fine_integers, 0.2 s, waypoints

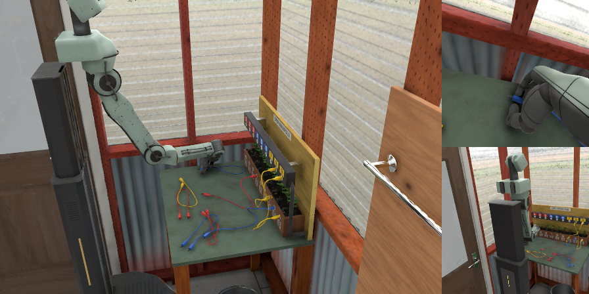R 494 298 -1, -32 9 -94, 25 97 1, 11, tips 22 35 129, 23 78 131, 8 52 89, -13 49 80. Base. Camera 235 -1622 1121, 17 88 -45, 98 -20 -2
49406,29783,-147,-3531,-27822,-752,1144,2200,3469,12888,2316,7845,13065,826,5200,8894,-1340,4852,7963,0,0,0

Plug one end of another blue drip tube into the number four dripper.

50970,29526,-450,-3589,-27720,-652,1177,2209,3430,12901,2259,7916,13094,825,5248,8856,-1338,4844,7935,3,0,-1
